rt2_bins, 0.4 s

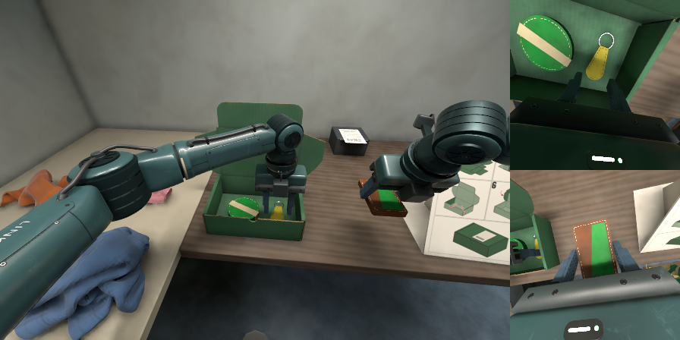R 451 -266 151, 46 -4 -89, -9 -100 0, 63. L 500 -57 56, -2 -1 -100, -8 -100 1, 46. Base. Head 0 36. Camera 117 0 454, 81 0 -59, 0 -100 0

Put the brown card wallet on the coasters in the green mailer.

0 131 144 126 128 128 128 115 129 136 169 111 150 143 147 128 128 128 128 128
